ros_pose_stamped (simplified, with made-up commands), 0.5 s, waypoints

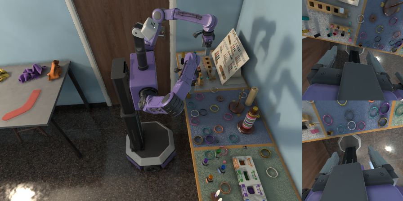R 337 -123 309, 0 0 -100, 0 -100 0, 94. L 487 139 383, 0 0 -100, 0 -100 0, 94. Base. Camera 124 -1013 1263, -3 64 -77, 99 -5 -9
right_pose: {position: {x: 0.3374, y: -0.1229, z: 0.3092}, orientation: {x: -1.000, y: -0.001, z: 0.000, w: 0.001}}
right_gripper: {position: 0.0940}
left_pose: {position: {x: 0.4869, y: 0.1386, z: 0.3833}, orientation: {x: -1.000, y: 0.000, z: 0.000, w: 0.000}}
left_gripper: {position: 0.0940}
base: {forward: 0.0000, left: 0.0000, turn_left: 0.000}

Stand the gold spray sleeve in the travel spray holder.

right_pose: {position: {x: 0.3376, y: -0.1207, z: 0.3091}, orientation: {x: -1.000, y: -0.001, z: -0.001, w: 0.000}}
left_pose: {position: {x: 0.4868, y: 0.1398, z: 0.3836}, orientation: {x: -1.000, y: 0.000, z: 0.000, w: 0.000}}
base: {forward: 0.0014, left: 0.0000, turn_left: -0.016}
